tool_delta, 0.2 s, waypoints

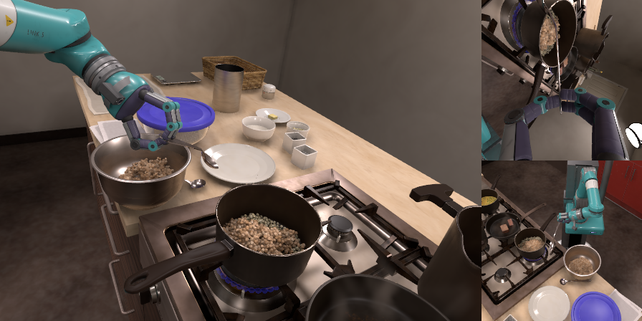R -80 230 426, 78 53 -34, 60 -79 13, 0, tips 0 -8 108, 10 4 109, -10 4 109. Camera 1402, 6 51 86, 99 -12 0

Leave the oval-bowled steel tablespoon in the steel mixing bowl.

R512484475482513487500t500514489i500490494m500488492
